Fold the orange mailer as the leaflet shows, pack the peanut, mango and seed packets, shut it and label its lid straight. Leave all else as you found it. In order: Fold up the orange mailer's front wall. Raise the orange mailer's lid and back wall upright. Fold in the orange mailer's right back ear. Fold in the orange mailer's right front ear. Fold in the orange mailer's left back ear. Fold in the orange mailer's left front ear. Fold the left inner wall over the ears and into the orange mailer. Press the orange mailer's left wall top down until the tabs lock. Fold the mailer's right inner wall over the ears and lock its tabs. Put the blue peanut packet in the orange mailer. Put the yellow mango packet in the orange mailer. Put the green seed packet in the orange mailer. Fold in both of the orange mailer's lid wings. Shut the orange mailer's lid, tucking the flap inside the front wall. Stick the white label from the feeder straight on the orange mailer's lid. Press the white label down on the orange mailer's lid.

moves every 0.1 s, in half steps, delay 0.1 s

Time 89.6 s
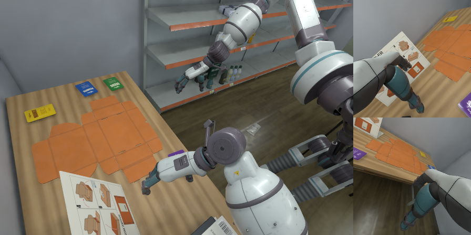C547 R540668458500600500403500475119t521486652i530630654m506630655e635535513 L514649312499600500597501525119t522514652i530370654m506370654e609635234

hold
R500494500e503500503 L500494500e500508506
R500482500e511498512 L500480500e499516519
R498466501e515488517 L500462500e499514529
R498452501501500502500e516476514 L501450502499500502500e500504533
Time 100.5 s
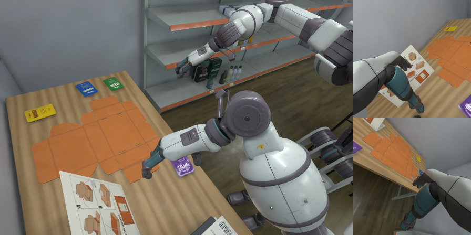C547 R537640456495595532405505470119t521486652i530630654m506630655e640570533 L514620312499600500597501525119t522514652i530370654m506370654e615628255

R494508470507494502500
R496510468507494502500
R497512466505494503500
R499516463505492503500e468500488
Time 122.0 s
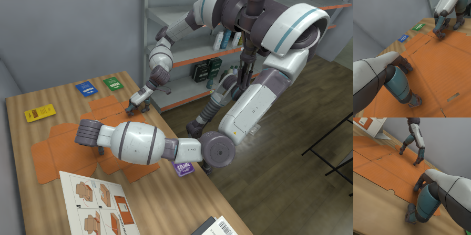C547 R470700429489599492419487443028t524525633i525592635m508554593e499647565 L434694373499600500549501413092t521498653i530386655m506386654e555642343

R488508493e498504494 Lt500499501
R488508493t501499501
R485508491
R483508490
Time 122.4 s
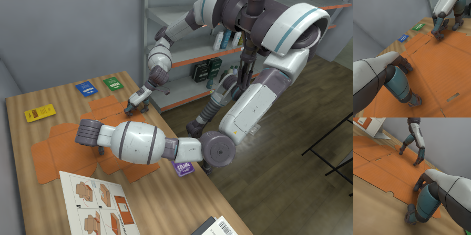C547 R469700428490599492419487443030t524523633i525592635m508554593e497647563 L434693373499600500549501413092t521498654i530386655m505386654e555642343

R483506490 Li500501500m501500501
R486498493t501502500 Lt501496500i500504500m501502500
R488488495t501503499 Lt501492500i500506500m501504500
R488474495t500504498 Lt501491500
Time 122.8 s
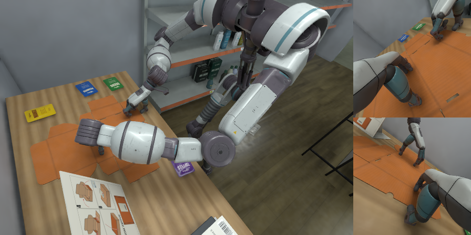C547 R468700427490599493419488443032t524521635i525592635m508554593e497648563 L434694373499600500549501413092t521498654i530387655m505385654e555642343

R488454493
R487438491t500504498 Lt500496500i500501501m501501501
R482430488t500504497e469486485 Lt500499500
R477428483t501505497e464484480 Lt500501500i500499500m501500500
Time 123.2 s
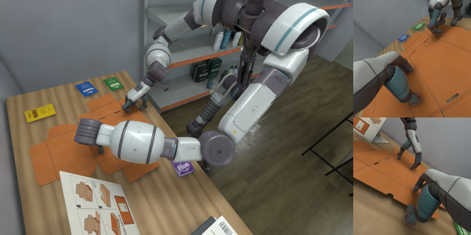C547 R466689427489599492419487443031t524523635i525592635m508554593e493645562 L433693373499600500549500413084t521493654i529389655m505387654e554642343

R472428480501500502500e464488474 Lt500502500m500499500
R467430477e465490470 Lt501503500i501498500
R469436477t500499500e467492467
R467436476t499498501e466492465 Lt500503500
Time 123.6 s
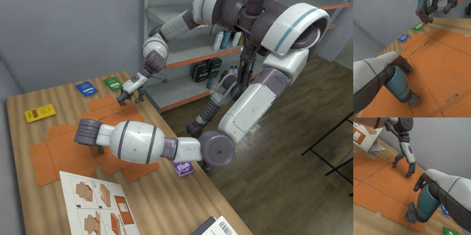C547 R462676423488599492419486443026t525527632i525592635m508554593e487643558 L433693373499600500549500413085t521493654i529389655m506387654e554642343

R462440475t499498501e465492461 Lt500503500i501498500
R458444472e465490460
R455448470 Lt500503500
R452450467
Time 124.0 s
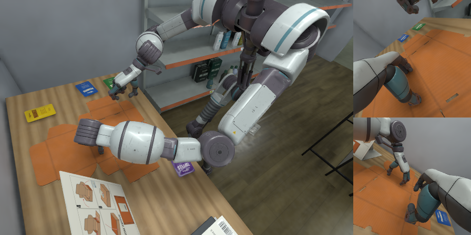C547 R454663418489599492419486443028t524525633i525592635m508554593e480641550 L433693373500600500549500413086t521495654i529389655m506387654e554642343

R477478483
R518524512
R546560536
R552574540
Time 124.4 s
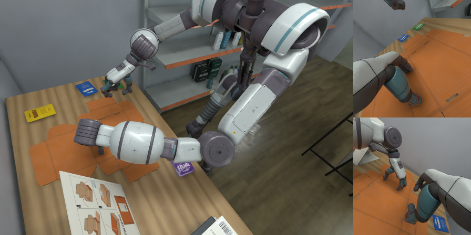C547 R452660417489599492419487443028t524525633i525593635m508554593e480642549 L433694373500600500549500413087t522496654i529389655m506387654e554642343

R543570532e538508550
R535562522e530504538
R527540518
R526516520
